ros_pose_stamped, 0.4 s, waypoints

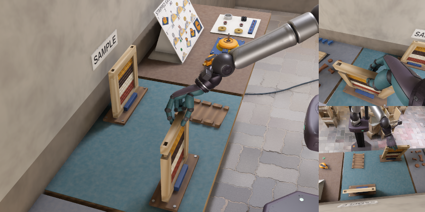R 563 407 1106, 0 53 -85, 100 -1 0, 19, tips 15 30 124, 23 64 125, 6 64 125, -10 41 58, -21 39 54. Base. Camera 221 1467 1999, 29 -75 -60, -94 -34 -2
pose: {position: {x: 0.5625, y: 0.4071, z: 1.1056}, orientation: {x: -0.682, y: -0.677, z: -0.195, w: 0.196}}
gripper: {position: 0.0192}
thumb: {thumb_x: 0.0145, thumb_y: 0.0298, thumb_z: 0.1242}
index: {index_x: 0.0231, index_y: 0.0638, index_z: 0.1252}
middle: {middle_x: 0.0065, middle_y: 0.0640, middle_z: 0.1251}
ring: {ring_x: -0.0096, ring_y: 0.0411, ring_z: 0.0576}
little: {little_x: -0.0207, little_y: 0.0386, little_z: 0.0541}
base: {forward: 0.0000, left: 0.0000, turn_left: 0.000}

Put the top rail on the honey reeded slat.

pose: {position: {x: 0.5625, y: 0.4067, z: 1.0878}, orientation: {x: -0.682, y: -0.677, z: -0.195, w: 0.196}}
gripper: {position: 0.0041}
thumb: {thumb_x: 0.0159, thumb_y: 0.0456, thumb_z: 0.1194}
index: {index_x: 0.0221, index_y: 0.0559, index_z: 0.1229}
middle: {middle_x: 0.0059, middle_y: 0.0564, middle_z: 0.1220}
ring: {ring_x: -0.0098, ring_y: 0.0408, ring_z: 0.0577}
little: {little_x: -0.0202, little_y: 0.0385, little_z: 0.0545}
base: {forward: 0.0001, left: 0.0001, turn_left: 0.000}
